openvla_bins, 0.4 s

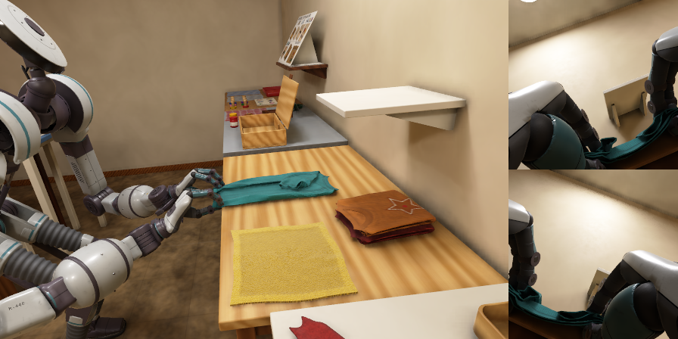R -124 114 985, 93 4 37, 18 -92 -35, 1, tips 22 49 152, 29 70 154, 6 70 153. L -132 69 1099, 97 24 -10, -18 91 37, 10, tips 21 -38 155, 29 -67 153, 6 -71 153. Base. Camera 493, -7 -91 -40

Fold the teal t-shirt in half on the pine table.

128 128 128 128 128 128 0 128 128 128 128 128 128 128 128 128 127 127 129 128 128 128 0 128 128 128 128 128 128 128 129 128 128 128 128
